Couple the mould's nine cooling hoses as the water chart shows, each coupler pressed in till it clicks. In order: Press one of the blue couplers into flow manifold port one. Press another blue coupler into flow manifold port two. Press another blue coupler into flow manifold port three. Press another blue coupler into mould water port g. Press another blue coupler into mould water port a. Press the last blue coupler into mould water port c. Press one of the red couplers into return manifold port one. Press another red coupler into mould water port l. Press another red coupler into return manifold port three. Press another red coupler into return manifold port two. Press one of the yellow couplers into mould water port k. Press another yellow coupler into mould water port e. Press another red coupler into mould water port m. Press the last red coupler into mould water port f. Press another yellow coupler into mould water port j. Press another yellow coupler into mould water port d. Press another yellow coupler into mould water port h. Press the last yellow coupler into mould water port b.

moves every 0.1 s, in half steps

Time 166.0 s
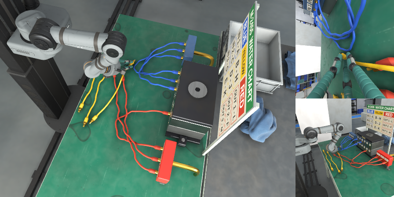C561 R489763453560557557540541418017e477673407

R498496501
R498486501
R498470501500498500500e488460507
R495456503500494500500e480442506
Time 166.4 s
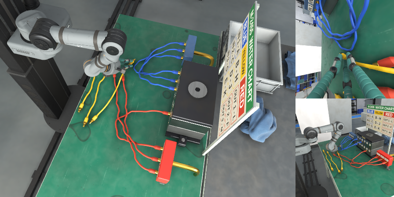C561 R489760453559557557540541418017e476668408

R485452507500488500500e476438496
R477460512500482500500e474446488
R469480515502474499500e471464480
R465502515502472499500e470486479
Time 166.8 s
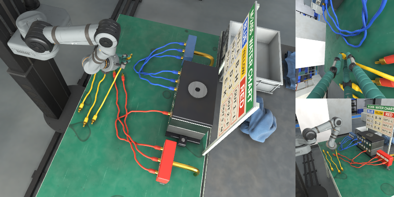C561 R484753455551557564550541424017e470657406

R467520511500476500500e479510485
R476532510499482503500e490522492
R490532506499490503500e495526496
R497532502500496500500
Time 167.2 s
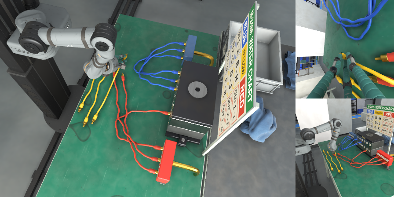C561 R479758457542557571559542431017e468661403

R497526499
R499520498
R500516500
R500510500498500501517
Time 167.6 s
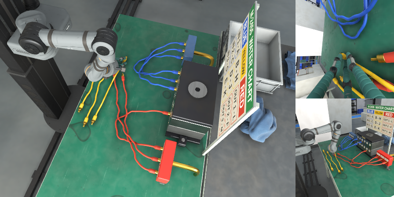C561 R479763457542557571560541431017e468666403

R500504500
hold
R500502500500500500500
hold
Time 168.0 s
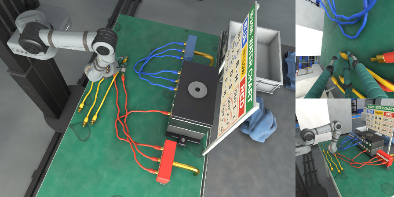C561 R479763457542557571560541431033e468666403

hold
R500502500
R499496498
R497486495
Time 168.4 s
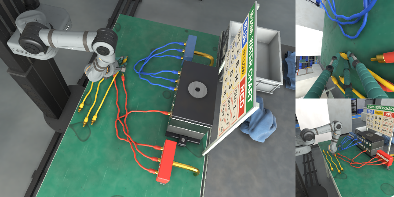C561 R479763457542557571560541431033e468666403

R492476486
R484470479
R483472477
R485480483
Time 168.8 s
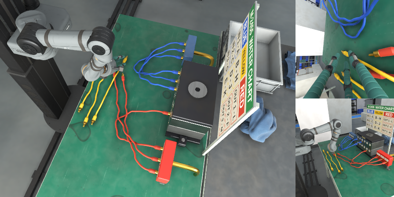C561 R476757453542557571560541431034e465660398

R492490491
hold
hold
hold
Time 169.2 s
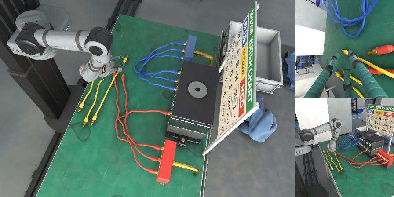C561 R475756452542557571560541431034e464659397

R504502507500496500500
R510504515500492500500
R518508524500488500500
R521514529500484500500
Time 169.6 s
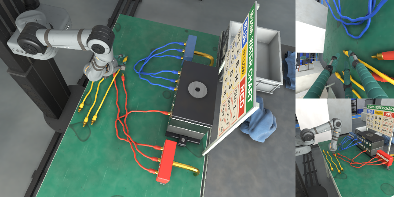C561 R477757456537557574565541436034e466659399

R517520527500486500500
R513524520500490500500
R507524512
R503522505
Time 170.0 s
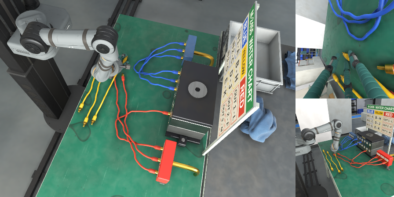C561 R480762460532557576569542440034e469662402

R500516500
R500512500
R500512500498500501490
R500512500497500502490
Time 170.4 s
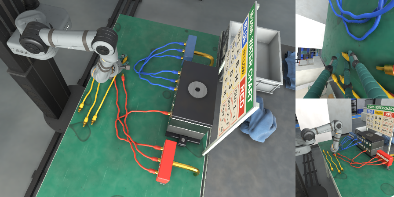C561 R480763460532556576569541441032e469664402

R500512500498500504490
R503510501499502503480
hold
R498506504498500501500
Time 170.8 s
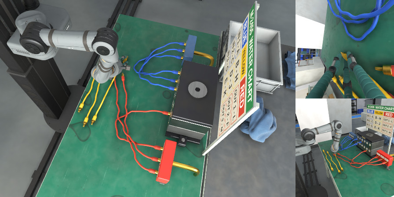C561 R480763460532556576569541440021e469664402

hold
hold
hold
hold
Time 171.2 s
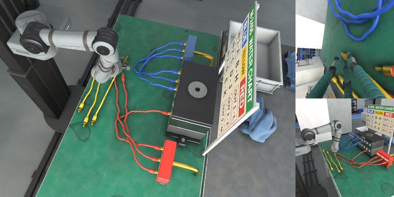C561 R480763460532556576569541440021e469664402

hold
hold
R498498504
R498488501
R505468492500504500500
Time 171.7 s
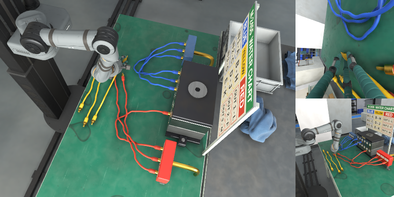C561 R480762460532557576569541440021e469663403

R512450481500512500500
R521442466500520500500
R529440451500526500500
R534446441502532499500
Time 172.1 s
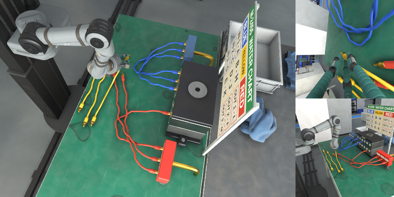C561 R484751453542558570560541431021e464650399

R538454436502534499500e459456476
R540464432502536499500e453462482
R539466431500538500500e451466490
R540468432500538500500e457464496
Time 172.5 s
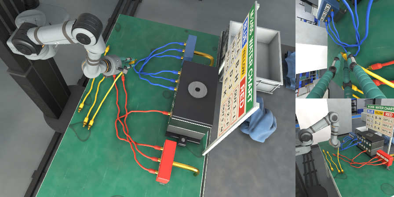C561 R492742438559557557539542418021e455641395

R540468432500538500500e456466502
R540468432499538498500
R540468432499538498500e468466506
R540468432500538500500e466466510
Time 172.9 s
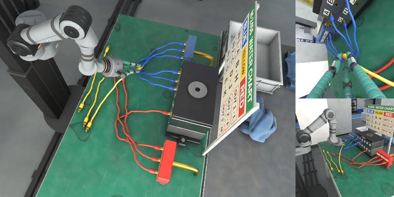C561 R501735424572557539515541410021e447634395

R540466432500538500500
R540466432499538498500
R540468432497538499500
R541468434500538500500
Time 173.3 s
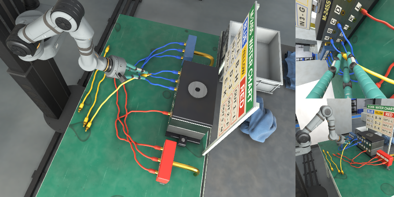C561 R509728409580557517490541410021e442628398

R540470432500538500500
R540476432500538500500
R540486435498538501500
R537506439497534499500
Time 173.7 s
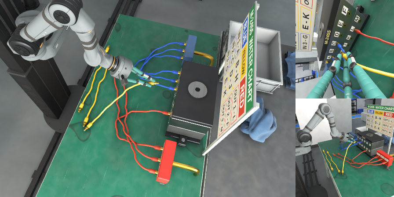C561 R518723394582557495465542416021e442624400

R535528450497528499500
R527546464499520498500
R521558477500512500500
R517566489
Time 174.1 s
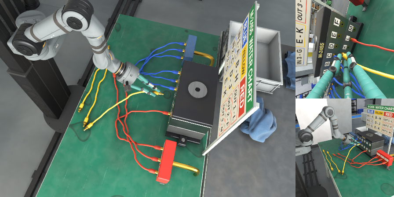C561 R524731386580557482453542422021e451632401

R516568495
R517566497
R521558496498500501500
R526546496
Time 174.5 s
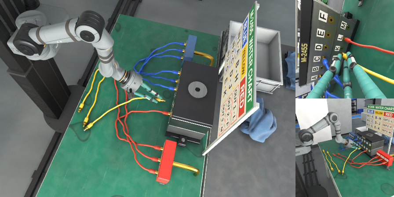C561 R528745385580557481452542422021e459645400

R526534496
R518522496
R512512497
R506504499
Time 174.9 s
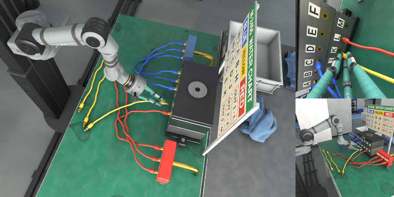C561 R533750384580557481452541422021e462651400

hold
hold
hold
hold
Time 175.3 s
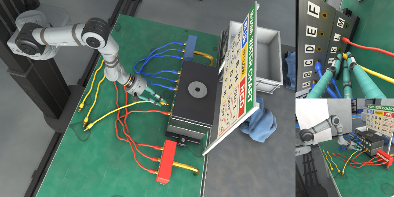C561 R533750384580557481452541422021e462651400

hold
R506500499
R511500498
R514500496
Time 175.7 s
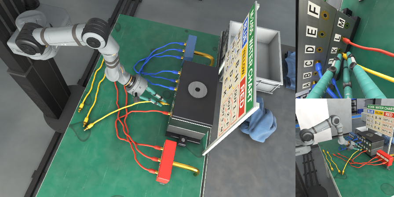C561 R534750384580557481452541422021e462651399

R518500496501502502500
R518500496
R514498496
R512498497
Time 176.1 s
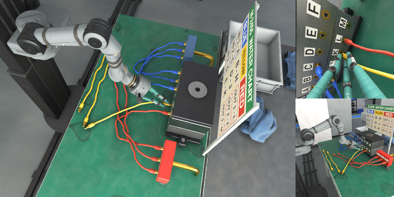C561 R538751383579558481451541423021e464651399

R512498497
R511500498
R511500498
hold
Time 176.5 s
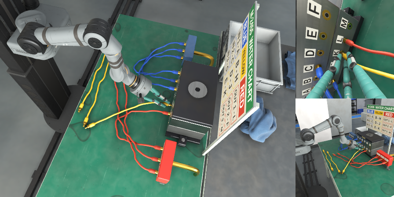C561 R539750382579558481451541423021e464651399

hold
R513498499
R519498497499498498500
R524498497
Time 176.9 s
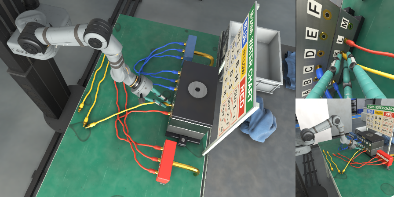C561 R540750382579559481451541423021e464651399

R526498496
R530498495
R533496493
R527496495
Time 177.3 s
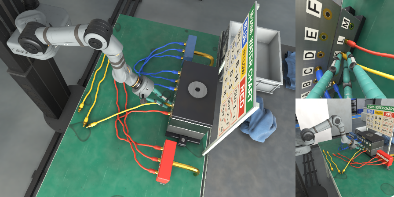C561 R541751382578560481451540423021e465651399

R528492496
R528490496
R526490496
R519492497
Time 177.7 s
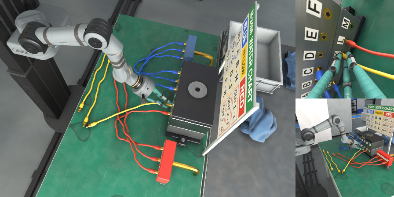C561 R541751382577561482450540423021e465651399

R512494500
R504496502
R498498504
R497498502
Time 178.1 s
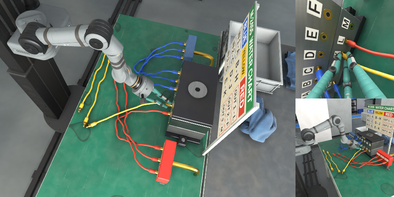C561 R541751382579558481451541423021e465652399

hold
hold
R498498504500498500515
hold
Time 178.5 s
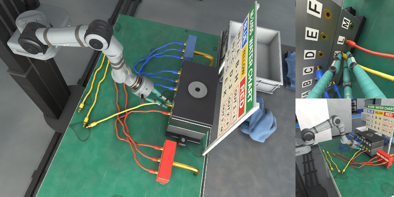C561 R541750382579558481452541422022e465652399

hold
hold
R499502498
hold
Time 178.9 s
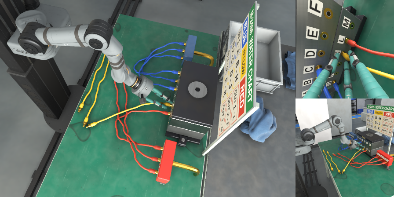C561 R541750382579558482452541422036e464652399

R497498499
R496494500
R490488504
R482480504
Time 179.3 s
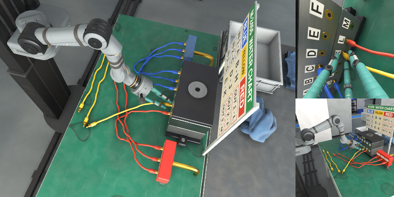C561 R540749382579558482452541422036e464650399

R473474505e478476502
R465470508e467470504
R457468510e471466506
R455470512499500498500
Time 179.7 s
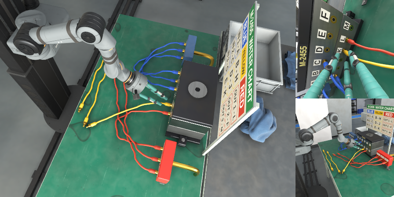C561 R532743384579558482452541422036e458644400

R465476508
R475484506
R488490503502500499500
R496498500
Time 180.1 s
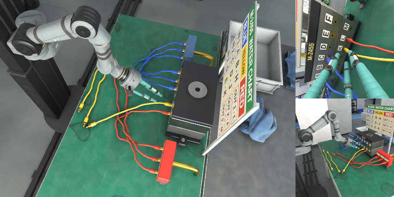C561 R526739385580557481453541422036e455639401

hold
hold
hold
R494492499500506500500
R491484496500512500497
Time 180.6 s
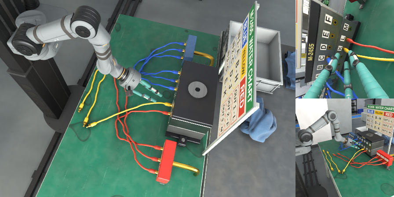C561 R526738385580557480451542423036e454639401

R483472496498518501497
R477464493498526501500
R470466490500534500500
R468474490500538500500
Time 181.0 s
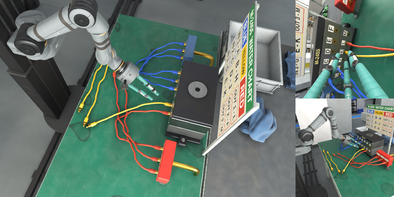C561 R521732384575557467439541433033e453632409

R466490488500540500500
R468502490498540501500
R466510491498538501500
R468514490498538501500
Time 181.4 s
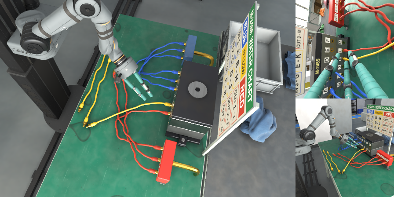C561 R515731382564557449424541450033e456631419

R466514488500540500500
R466514488500540500500
R465514489498540501500
R468514490498540501500
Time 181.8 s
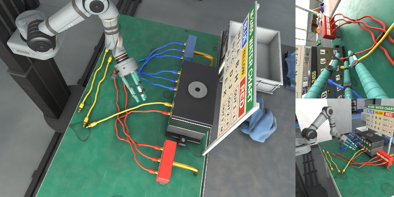C561 R506734379545558432412541477033e462634427

R468514490498540501500
R466516488498538501500e522520517
R466514488500538500500
R465514489500538500500
